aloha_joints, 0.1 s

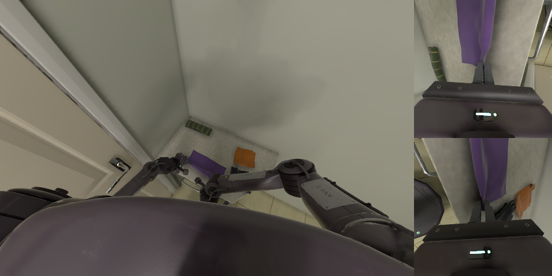R joints 47 6 -118 80 -44 -71 90, 343 -15 830, 55 -16 -82, 74 -34 57, 8. L joints -11 27 -20 87 -22 -27 -67, 438 189 829, 49 -29 -82, -74 35 -57, 2. Torso joints 934. Base. Head 9 57. Camera 123 12 1631, 53 8 -84, 15 -99 0
[-0.195, 0.478, -0.341, 1.510, -0.380, -0.466, -1.161, 0.02, 0.822, 0.105, -2.063, 1.389, -0.770, -1.248, 1.569, 0.08, 0.934, 0.000, 0.000, 0.000, 0.152, 0.998]

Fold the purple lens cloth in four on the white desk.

[-0.197, 0.476, -0.345, 1.502, -0.372, -0.456, -1.167, 0.00, 0.820, 0.098, -2.074, 1.378, -0.758, -1.241, 1.567, 0.04, 0.934, 0.000, 0.000, 0.000, 0.153, 0.998]
